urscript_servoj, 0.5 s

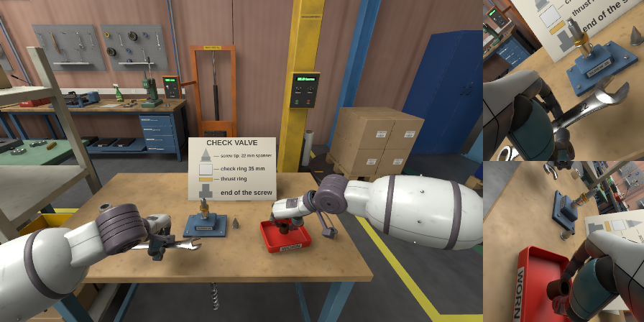R joints 110 46 -100 106 75 -37 -19, 741 -70 59, 34 -7 -94, 21 98 1, 14, tips 22 35 153, 23 83 154, 9 56 78. L joints 44 63 -30 132 31 -85 60, 593 326 51, 1 6 -100, -98 -20 -2, 6, tips 25 -39 133, 26 -77 135, 9 -55 79. Torso joints 465. Base. Camera 215 13 593, 88 13 -47, 14 -99 0
servoj([1.9159, 0.8036, -1.7481, 1.8472, 1.3081, -0.6400, -0.3375]) # right
rq_move(224) # right
set_thumb([0.022, 0.035, 0.153]) # right
set_index([0.023, 0.083, 0.154]) # right
set_middle([0.009, 0.056, 0.078]) # right
servoj([0.7750, 1.1024, -0.5205, 2.3042, 0.5410, -1.4803, 1.0481]) # left
rq_move(241) # left
set_thumb([0.025, -0.039, 0.133]) # left
set_index([0.026, -0.077, 0.135]) # left
set_middle([0.009, -0.055, 0.079]) # left
set_torso([0.465])
set_base([0.000, 0.000, 0.0000])

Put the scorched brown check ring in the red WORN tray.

servoj([1.8912, 0.7957, -1.7602, 1.8318, 1.2789, -0.6168, -0.3330]) # right
rq_move(255) # right
set_thumb([0.025, 0.060, 0.145]) # right
set_index([0.027, 0.057, 0.146]) # right
set_middle([0.009, 0.056, 0.079]) # right
servoj([0.7756, 1.1029, -0.5199, 2.3047, 0.5421, -1.4811, 1.0480]) # left
rq_move(255) # left
set_thumb([0.027, -0.048, 0.130]) # left
set_index([0.028, -0.067, 0.130]) # left
set_base([0.000, 0.000, 0.0001])
